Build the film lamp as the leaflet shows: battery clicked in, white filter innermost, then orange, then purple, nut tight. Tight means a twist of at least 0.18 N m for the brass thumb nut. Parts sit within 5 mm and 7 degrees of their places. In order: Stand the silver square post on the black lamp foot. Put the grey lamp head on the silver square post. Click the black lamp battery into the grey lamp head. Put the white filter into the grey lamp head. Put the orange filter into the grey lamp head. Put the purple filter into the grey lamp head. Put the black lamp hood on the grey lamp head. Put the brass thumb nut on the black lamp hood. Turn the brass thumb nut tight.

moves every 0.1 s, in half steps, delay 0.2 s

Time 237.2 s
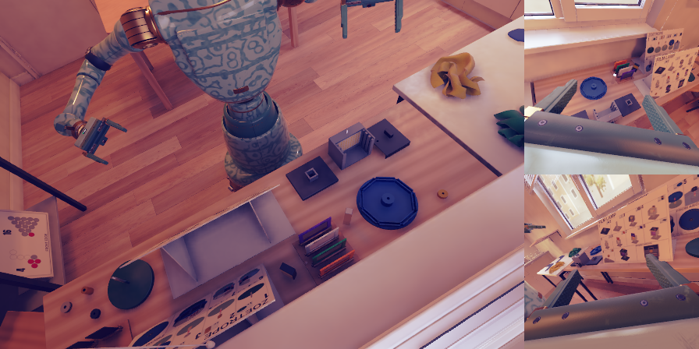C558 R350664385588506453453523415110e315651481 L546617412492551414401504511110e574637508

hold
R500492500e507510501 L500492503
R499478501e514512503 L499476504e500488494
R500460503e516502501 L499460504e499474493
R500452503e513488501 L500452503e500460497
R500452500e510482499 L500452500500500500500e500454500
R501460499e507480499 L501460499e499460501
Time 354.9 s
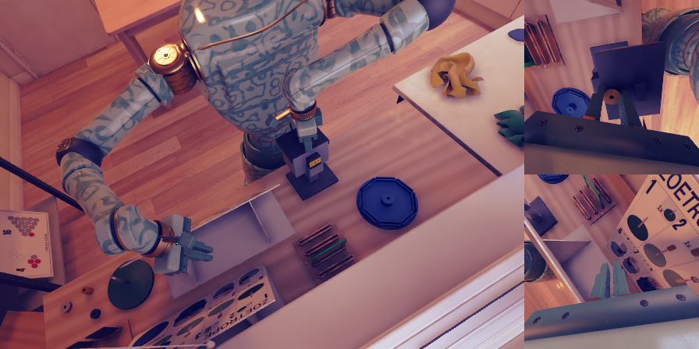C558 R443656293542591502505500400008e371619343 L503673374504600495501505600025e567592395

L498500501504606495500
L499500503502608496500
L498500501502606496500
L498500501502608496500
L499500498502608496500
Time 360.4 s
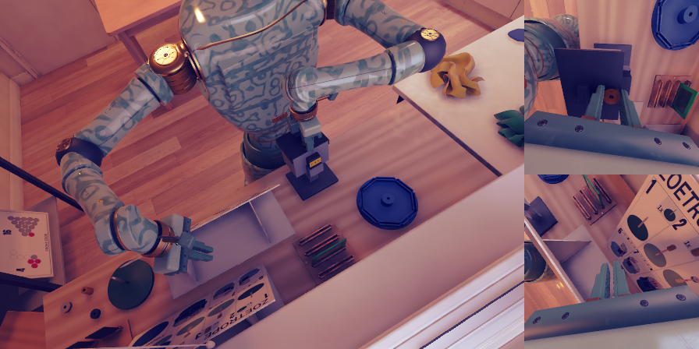C558 R443656293542591502505500400008e371619343 L503673374503600496527495404025e572620395

L500500500501606495500
L498500501501606495500
L497500499501606495500
L497500499501606495500
L499500498502606496500
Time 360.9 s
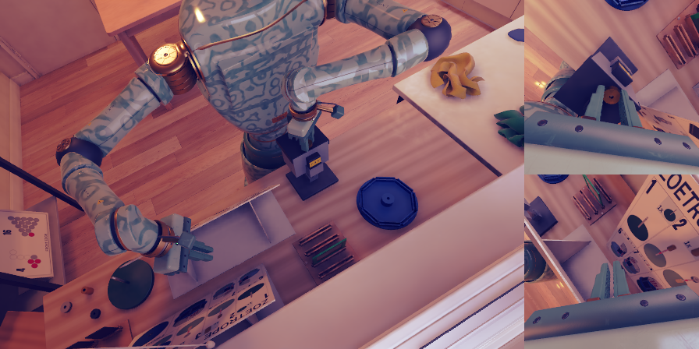C558 R443656293542591502505500400008e371619343 L503673374503600495443498418025e572612395

L497500499502608496500
L497500499502608496500
L497500499502608496500
L497498499501606497500
L496498500501608497500
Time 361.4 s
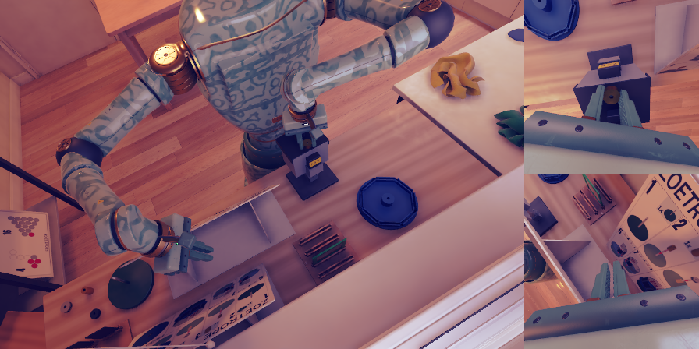C558 R443656293542591502505500400008e371619343 L503673374504600496400504502025e570603394

L496498500502608496500
L497500502502608496500
L497500502503608498500
L499500503505608497500
L499500503504606495500
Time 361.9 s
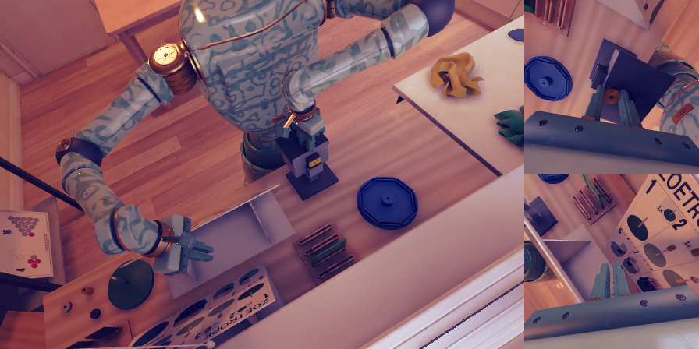C558 R443656293542591502505500400008e371619343 L503673374504600494447507584025e567596395

L499500503504606495500
L498500504504606495500
L499500503504608495500
L499500503504606495500
L498500501504606495500
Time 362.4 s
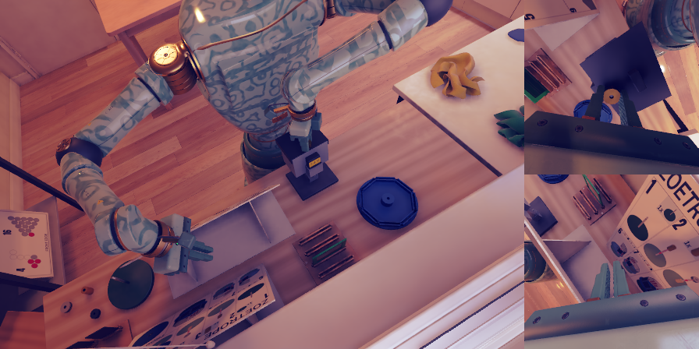C558 R443656293542591502505500400008e371619343 L503673374504600495540503592025e565590395

L498500501504608495500
L500500500502606496500
L500500500502608496500
L500500500502608496500
L498500501502608496500
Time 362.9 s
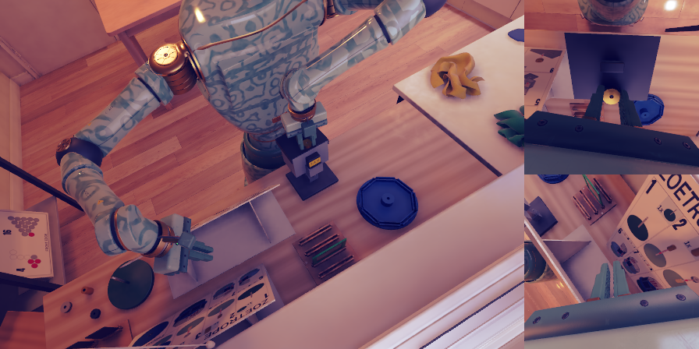C558 R443656293542591502505500400008e371619343 L503673375504600495598497518025e563586396

L498500501502584499500
L498500501501542502500
L498498501501510502500
hold
hold
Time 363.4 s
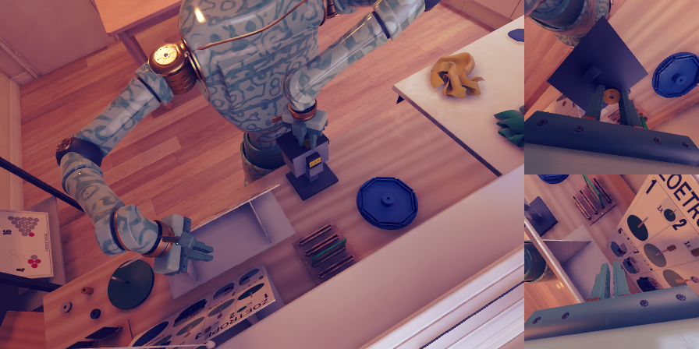C558 R443656293542591502505500400008e371619343 L504673374504600495588494452025e562583397

L497500502499500503517
hold
hold
L500498500
L500498500501476502500
L500498500498436504500
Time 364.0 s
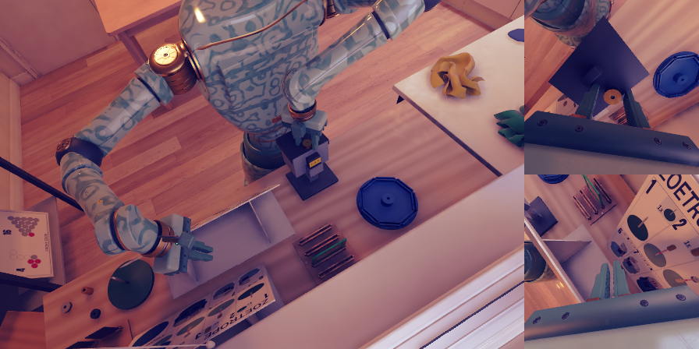C558 R443656293542591502505500400008e371619343 L503673375503600494588494452042e562583397

L500500500497404506500
L500500500497394506500
L500498500497394506500
L500498500497394506500
L501500502497394506500
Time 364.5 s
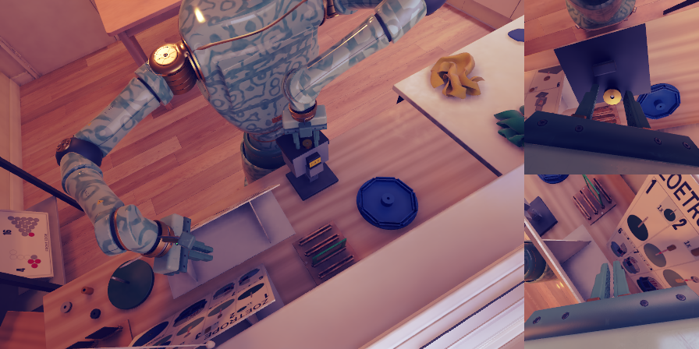C558 R443656293542591502505500400008e371619343 L503673374503600495599498510042e563585396

L500500500497394506500
L498500501497392506500
L500498500497392506500
L501498502497394506500
L500500500497394506500
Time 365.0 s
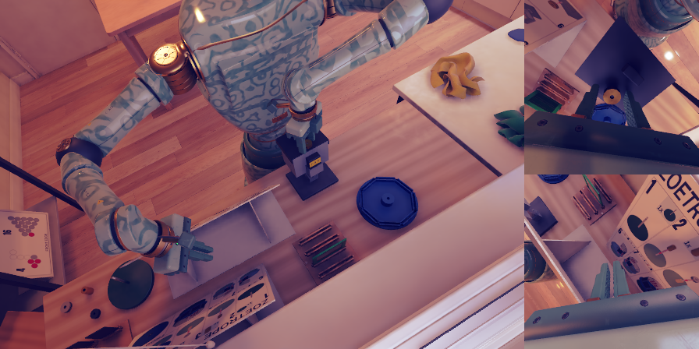C558 R443656293542591502505500400008e371619343 L503673374503600495546503588042e566590396

L498500501499392505500
L498498501498394504500
L501500502496394505500
L501500502496392505500
L501500502497394506500
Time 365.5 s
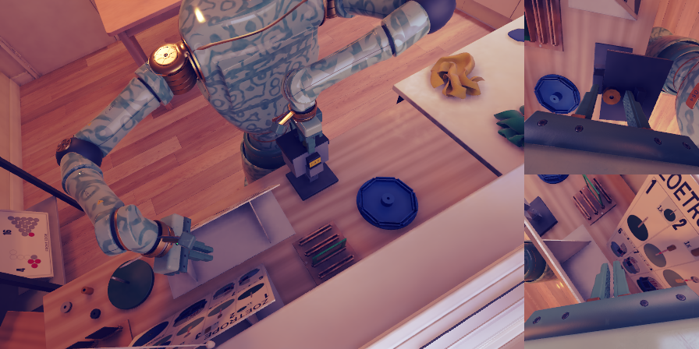C558 R443656293542591502505500400008e371619343 L503673374503600495453506588042e568595395

L500498500497392506500
L500500500497392506500
L499500503496394505500
L499500503496394505500
L498498501497392506500
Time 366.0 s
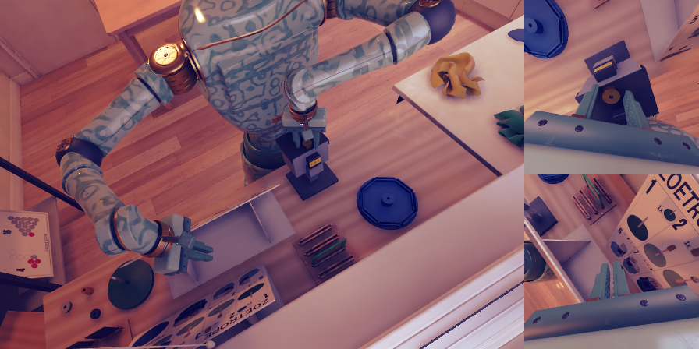C558 R443656293542591502505500400008e371619343 L503673374503600495400503509042e570602395

L500498500497392506500
L500500500497394506500
L501500502497392506500
L501500502499392505500
L501500502498392504500
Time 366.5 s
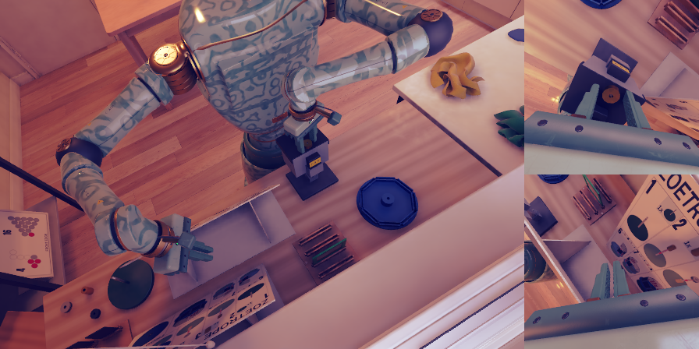C558 R443656293542591502505500400008e371619343 L503673374503600495436498423042e572610395

L500500500496394505500
L498498501498418504500
L499498503499458503500
hold
L500500500
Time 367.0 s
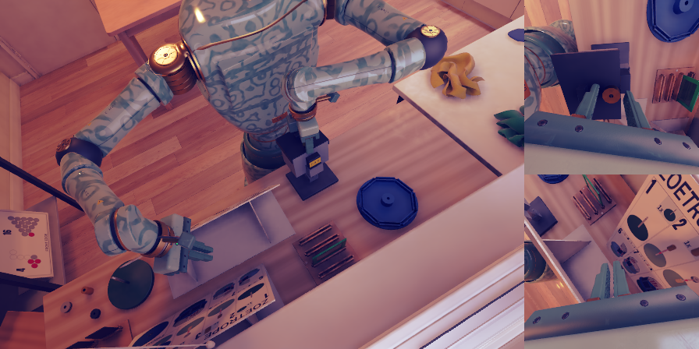C558 R443656293542591502505500400008e371619343 L503673374503600495523494403042e572618395

L500500500
L500500500500500500460
L499500503500500500460
L499500503500500500472
hold
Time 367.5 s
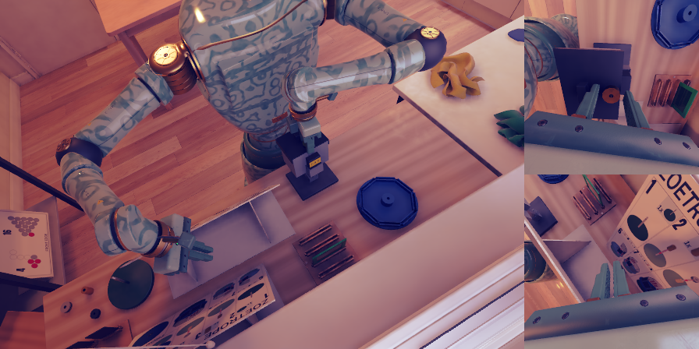C558 R443656293542591502505500400008e371619343 L503673374503600495528494404028e572619395

L500500500502524499500
L502500499503568498500
L502500499505600497500
L502500496504610495500
L502500496502610496500
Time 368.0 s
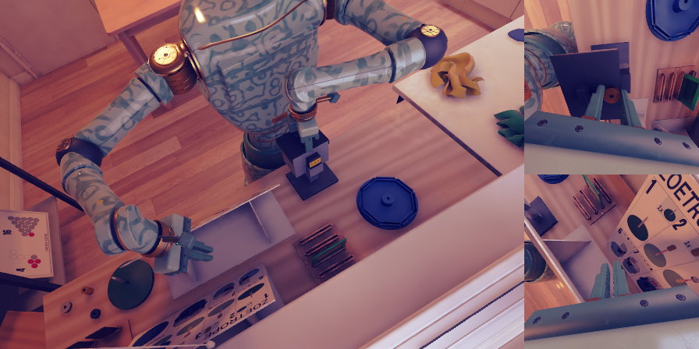C558 R443656293542591502505500400008e371619343 L503673374503600495507495400025e572617395

L502500496503610498500
L502498496502608499500
L502498496502610499500
L501498497502610499500
L501498497500610500500
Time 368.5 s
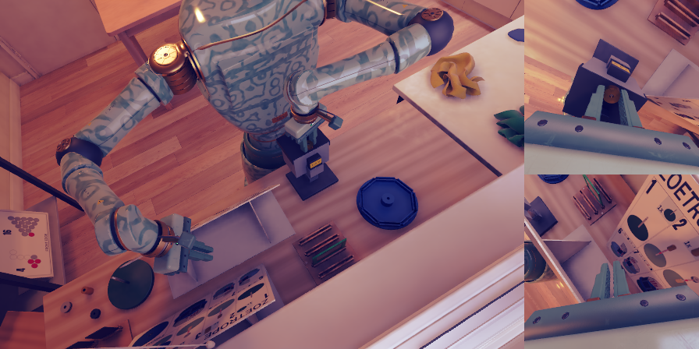C558 R443656293542591502505500400008e371619343 L504673373502600498419501441025e572608395

L501498497501612502500
L501498495501612502500
L501498495501610502500
L501498497500612500500
L502498499500612500500
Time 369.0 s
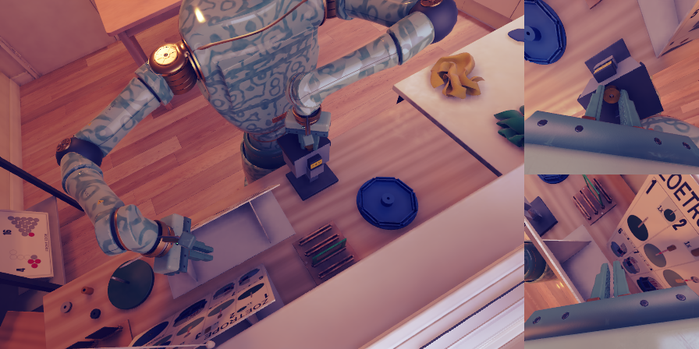C558 R443656293542591502505500400008e371619343 L505673372501600499407501537025e571601396

L500498500500610500500
L499498498500610500500
L500498500498610501500
L500498500498610501500
L498500501500610500500
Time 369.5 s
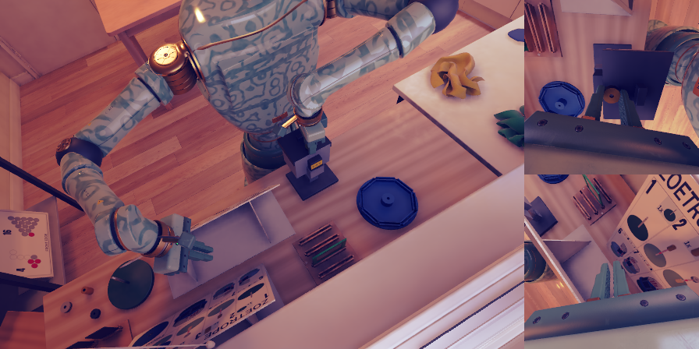C558 R443656293542591502505500400008e371619343 L505673372501600500483500599025e569595396

L498500501500610500500
L500500500500610500500
L500500500500612500500
L498500501500612500500
L499500503500586500500
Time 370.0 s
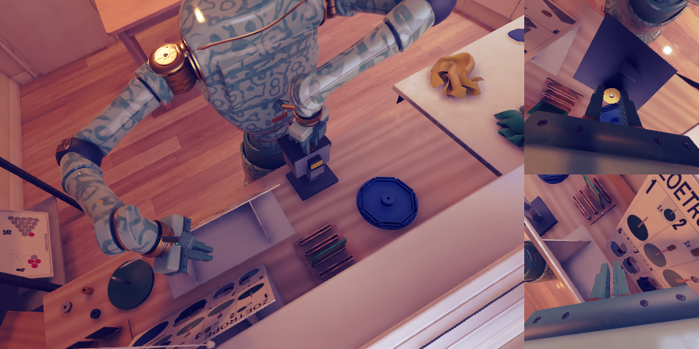C558 R443656293542591502505500400008e371619343 L505673372500600500574500567025e568591396

L498500501500544500500
hold
hold
L501500502500524500500
L501500502500544500500
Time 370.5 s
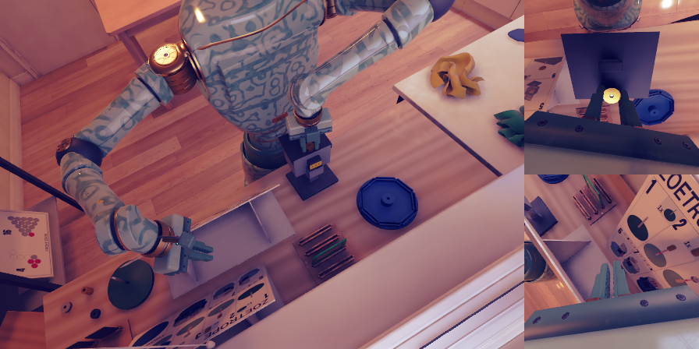C558 R443656293542591502505500400008e371619343 L505673372500600500599500514025e567589396

L501500502500534500500
L500500500500516500500
hold
hold
L498500501500494500500
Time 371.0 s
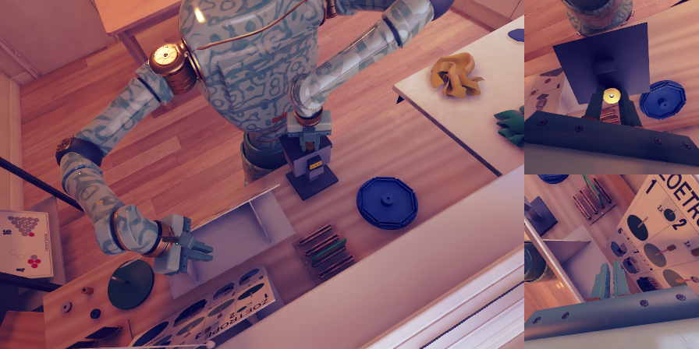C558 R443656293542591502505500400008e371619343 L505673372500600500600500493025e567589397

L500500500500488500500
L502500496504486502500
L505500493507488505500
L507500491509494507500
L505500493507498505500
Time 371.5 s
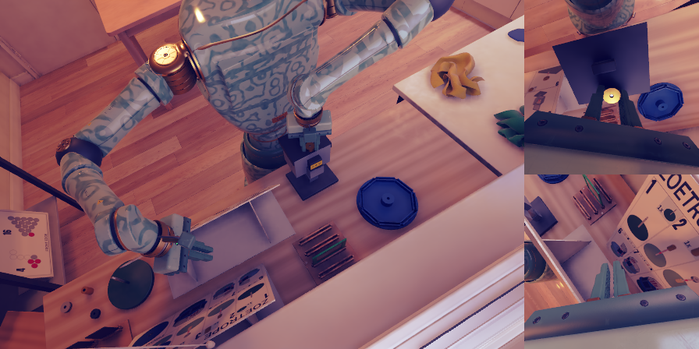C558 R443656293542591502505500400008e371619343 L505673371500600501600500499025e567589397

hold
L498500504499500498500
L495500507494500497500
L494500510491500496500
L494500510494500497500
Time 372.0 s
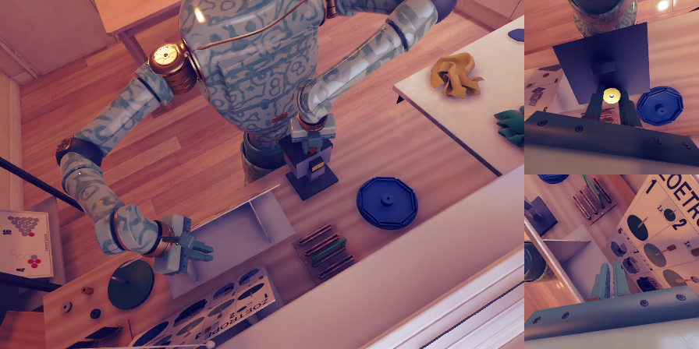C558 R443656293542591502505500400008e371619343 L506673370497600505600503503025e568591397

L495500507496500498500
hold
hold
hold
L501500502498500501517
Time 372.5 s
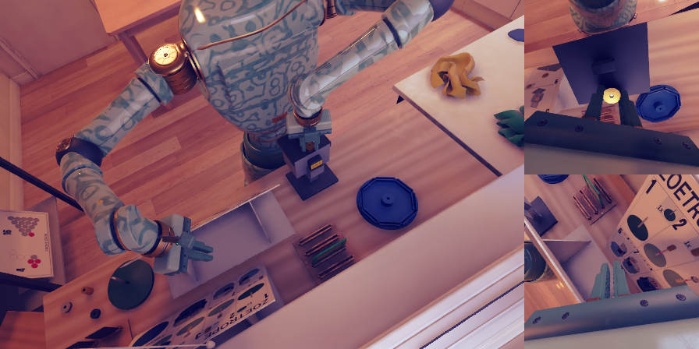C558 R443656293542591502505500400008e371619343 L505673372500600500600500503025e566589397

hold
hold
hold
L498492501
L498482501
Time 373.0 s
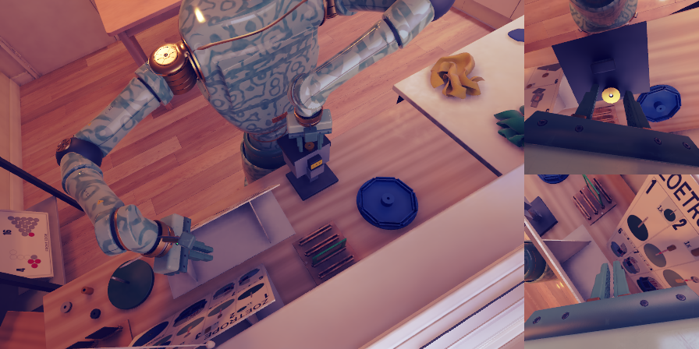C558 R443656293542591502505500400008e371619343 L505673372500600499600500503042e567589397

L501466502
L502454503
L504444507
L508438514
L515440521
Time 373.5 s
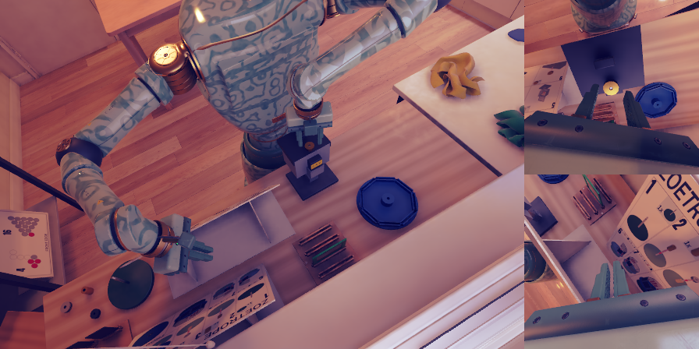C558 R443656293542591502505500400008e371619343 L505666372500600499600500503042e568585399

L521450527
L522460529
L520470526502502499500
L512482516
L505492509
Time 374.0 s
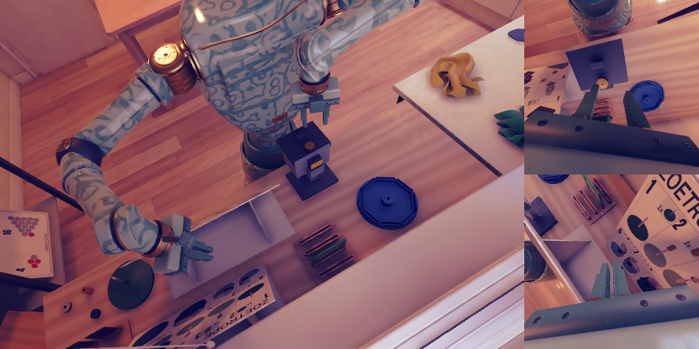C558 R443656293542591502505500400008e371619343 L510652378500600499600500503042e573577407

hold
L500500500
hold
hold
hold
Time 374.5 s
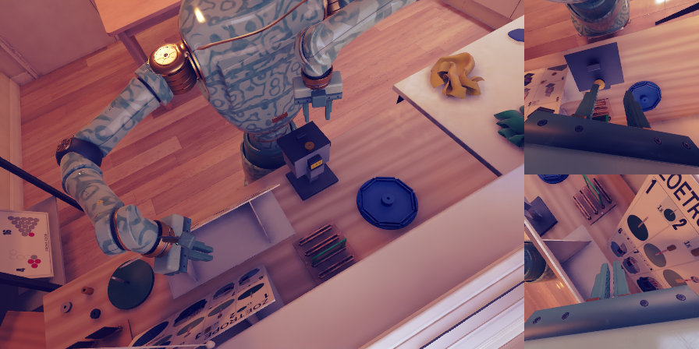C558 R443656293542591502505500400008e371619343 L511651379500600500600500502042e574576410

hold
hold
hold
hold
hold
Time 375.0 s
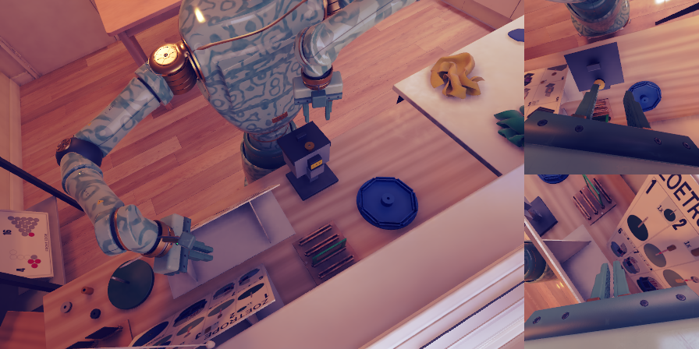C558 R443656293542591502505500400008e371619343 L511651379500600500600500502042e574576410

done
